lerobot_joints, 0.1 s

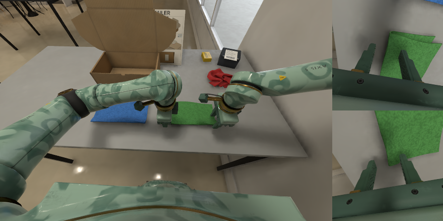R joints 122 43 -127 129 -119 74 -26, 410 -189 63, 9 0 -100, 100 0 9, 46. L joints 74 16 -75 114 114 -135 50, 406 19 62, 8 -1 -100, 100 0 8, 46. Torso joints 253. Base. Head 3 56. Camera 173 4 475, 56 3 -83, 5 -100 0
{"right_j1.pos": 122.1, "right_j2.pos": 43.1, "right_j3.pos": -127.1, "right_j4.pos": 129.4, "right_j5.pos": -119.1, "right_j6.pos": 74.1, "right_j7.pos": -26.1, "right_grip.pos": 41, "left_j1.pos": 74.3, "left_j2.pos": 15.7, "left_j3.pos": -74.5, "left_j4.pos": 113.9, "left_j5.pos": 114.2, "left_j6.pos": -135.2, "left_j7.pos": 50.3, "left_grip.pos": 41, "t1.pos": 253.0, "forward.pos": 0.0, "left.pos": 0.0, "turn_left.pos": 0.0, "pan.pos": 3.0, "tilt.pos": 56.1}

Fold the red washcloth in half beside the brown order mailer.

{"right_j1.pos": 121.8, "right_j2.pos": 42.5, "right_j3.pos": -126.3, "right_j4.pos": 126.1, "right_j5.pos": -113.7, "right_j6.pos": 74.5, "right_j7.pos": -31.1, "right_grip.pos": 43, "left_j1.pos": 74.6, "left_j2.pos": 15.7, "left_j3.pos": -73.5, "left_j4.pos": 111.1, "left_j5.pos": 117.1, "left_j6.pos": -134.5, "left_j7.pos": 48.0, "left_grip.pos": 43, "t1.pos": 253.0, "forward.pos": 0.0, "left.pos": 0.0, "turn_left.pos": 0.0, "pan.pos": 3.0, "tilt.pos": 56.1}
